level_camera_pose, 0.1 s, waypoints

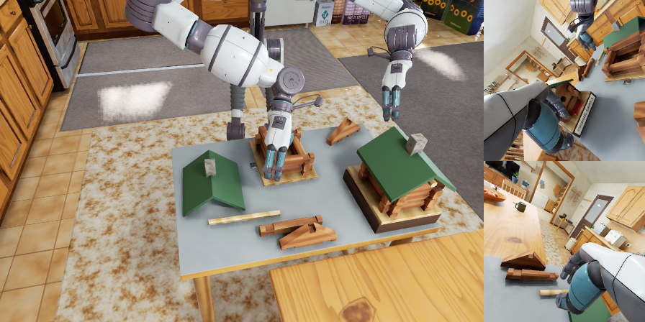R 102 682 667, -4 97 -23, -33 -23 -92, 32, tips 21 32 154, 30 84 154, 6 84 154. L 500 650 908, 14 94 -31, 40 24 88, 36, tips 22 -30 153, 30 -86 154, 5 -86 154. Base. Camera 823, 0 69 72, 100 0 0
R526670417496597477467477408032t500500500i500500500m500500500 L625663477514594469540524588036t500500500i500500500m500500500 B500500500

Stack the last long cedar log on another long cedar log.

R526670409495597476483475405032i500499500 L625662477514594469540524588037i500499500 B500501500
